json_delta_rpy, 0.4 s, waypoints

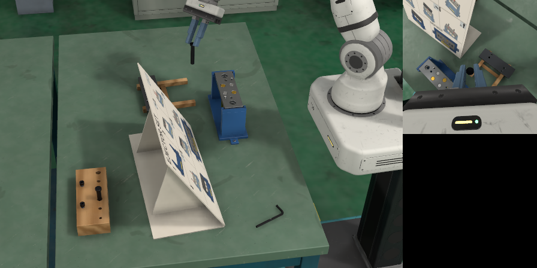R 484 -274 1081, 43 41 -80, 70 -71 0, 16. Base. Camera 807 1393 2195, -16 -74 -66, -98 20 1

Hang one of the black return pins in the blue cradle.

{"arm": {"position": {"x": -97.1, "y": 15.8, "z": -37.0}, "rotation": {"roll": 0.0, "pitch": 0.8, "yaw": -10.2}, "grip": 0.00}, "base": {"forward": -0.1, "left": 0.0, "turn_left": 0.0}}
